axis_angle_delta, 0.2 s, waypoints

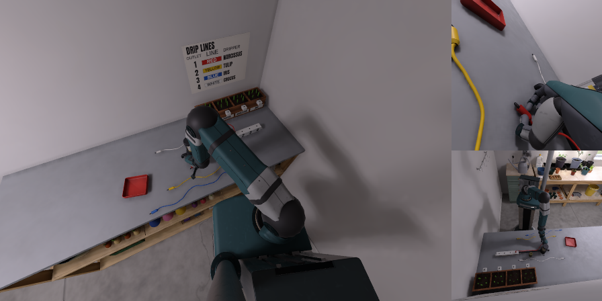R 455 326 859, 9 -7 -99, 68 73 1, 2, tips 18 34 106, 19 57 108, 7 44 68. Base. Camera 8 166 1742, 52 -6 -85, -10 -99 0

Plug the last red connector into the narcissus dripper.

position: -0.2 -0.1 0.0; rotation: 0.44 0.41 -0.80 8.8; gripper: 0.0; thumb: 0.0 0.3 -0.1; index: 0.1 -0.5 -0.2; middle: 0.0 0.0 -0.2
base: 0.0 0.0 0.0
